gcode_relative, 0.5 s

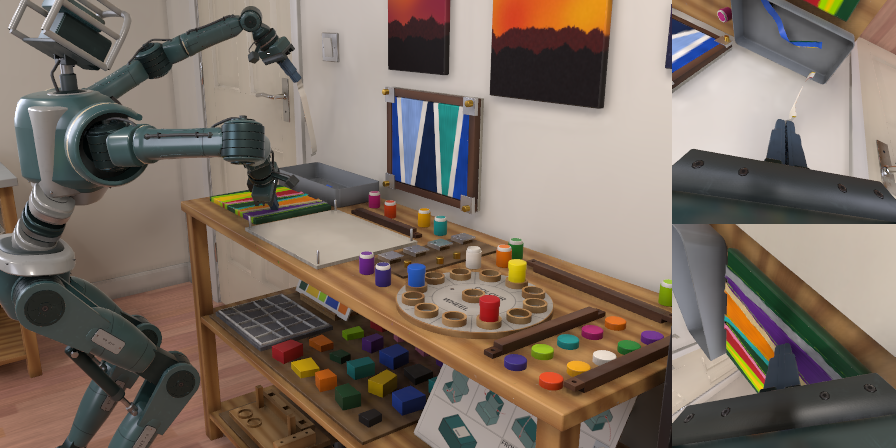R 485 -129 30, 45 46 -77, -54 -55 -64, 0. L 687 80 336, 58 -13 -81, -7 97 -21, 1. Base. Camera -380 -1786 541, 52 81 -29, 84 -55 -3

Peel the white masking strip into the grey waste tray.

T1 G91 G1 X0.0 Y0.0 Z0.0 A0.0 B0.0 C0.0 S0.3
T2 G91 G1 X0.6 Y1.2 Z-0.3 A-0.4 B0.1 C0.4 S0.0
